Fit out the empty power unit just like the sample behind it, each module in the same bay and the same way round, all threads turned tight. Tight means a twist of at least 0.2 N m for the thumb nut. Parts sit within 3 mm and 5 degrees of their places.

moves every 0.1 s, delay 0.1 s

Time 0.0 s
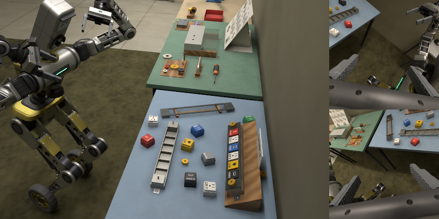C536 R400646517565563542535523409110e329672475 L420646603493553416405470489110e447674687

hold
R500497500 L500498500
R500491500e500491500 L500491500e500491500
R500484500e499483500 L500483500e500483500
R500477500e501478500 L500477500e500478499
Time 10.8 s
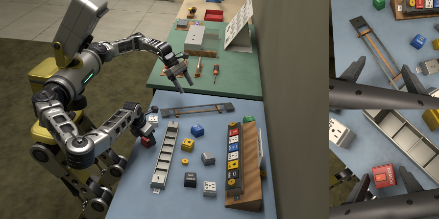C536 R487726507526593528573500431065e439671429 L531702576553576463443500418079e465677655

hold
hold
R500500500
hold
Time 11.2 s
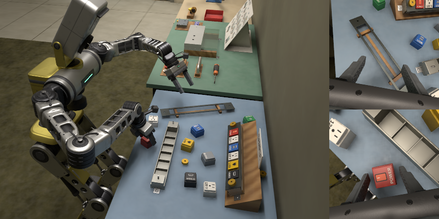C536 R487725507525593527573500431065e440670429 L531702576553576463443500418079e465677655

hold
hold
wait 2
R500493500
R502485501500503500500
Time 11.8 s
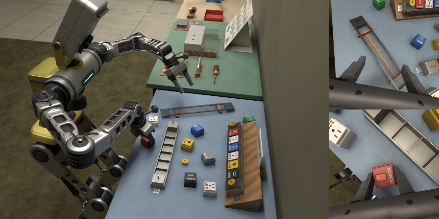C536 R487725507525593527573500431044e440670429 L531702576553576463443500418079e465677655

R507479502500516500500
R512479504500529500500
R516483506500537499500
R518490506500542500500
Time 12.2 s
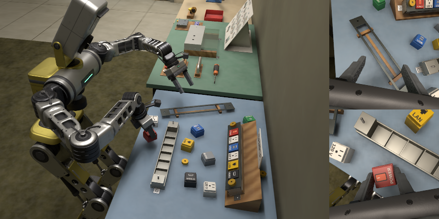C536 R491717509532593518549500413044e443666431 L531702576553577463443500418079e465677655

R518494506500544500500
R517495506500544500500e527491533
R516496505500544500500e525492535
R515496505500544500500e522495534
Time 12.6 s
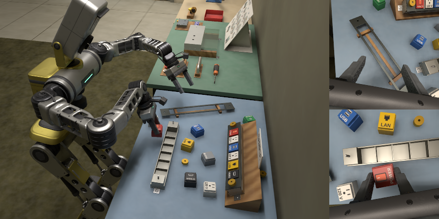C536 R498714511537593495486500401044e454663444 L531702576553577463443500418079e465677655

R514496506500544499500e520495536
R514495507500544499500e518497537
R513496507500543500500e514490536
R512496507500543500500e511479539
